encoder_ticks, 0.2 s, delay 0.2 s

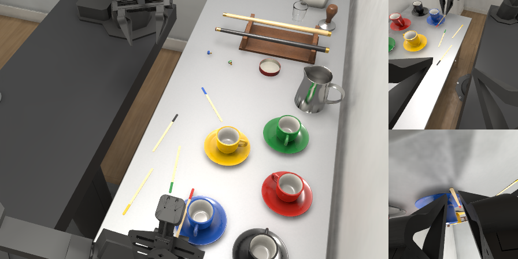R joints 13 22 105 49 55 -107, 460 -251 33, 1 64 -77, -100 1 -1, 19. L joints 51 -26 133 32 28 125, 245 160 188, 27 -72 -64, -96 -19 -18, 66. Camera 587 -546 835, -17 58 -80, 96 29 0
2191,2293,3239,2610,2673,826,19,2629,1752,3563,2415,2363,3468,66

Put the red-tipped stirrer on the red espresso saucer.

2191,2301,3243,2618,2667,817,0,2629,1752,3563,2415,2363,3468,66
